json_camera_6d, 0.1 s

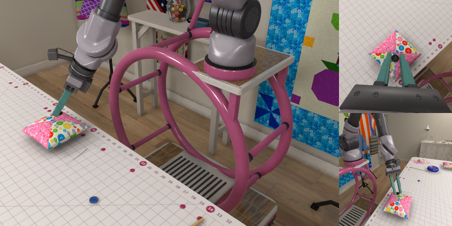R -319 -10 935, -56 71 43, -2 -53 85, 20. Camera 582, 0 -85 -53
{"arm": {"position": [-0.319, -0.010, 0.935], "rotation": [-0.827, -0.468, -0.313, -0.021, -0.530, 0.848], "gripper": 0.020}}

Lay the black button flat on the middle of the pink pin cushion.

{"arm": {"position": [-0.332, -0.003, 0.940], "rotation": [-0.827, -0.467, -0.313, -0.022, -0.530, 0.848], "gripper": 0.000}}
